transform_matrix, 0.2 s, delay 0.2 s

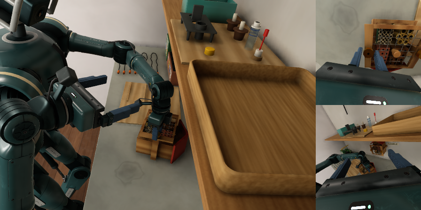R 341 -332 505, 78 62 -13, 61 -79 -7, 110. L 494 -85 146, 1 0 -100, 47 88 1, 35. Base. Camera 352 -792 822, 14 79 -60, 99 -10 11
right matrix: 0.142 0.615 0.776 0.341 0.024 -0.786 0.618 -0.332 0.990 -0.069 -0.127 0.505; gripper: 0.110
left matrix: -0.880 0.475 0.009 0.494 0.475 0.880 0.003 -0.085 -0.007 0.006 -1.000 0.146; gripper: 0.035
base: 0.000 0.000 0.000

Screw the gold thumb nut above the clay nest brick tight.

left matrix: -0.936 -0.351 0.007 0.494 -0.351 0.936 0.004 -0.085 -0.008 0.001 -1.000 0.146
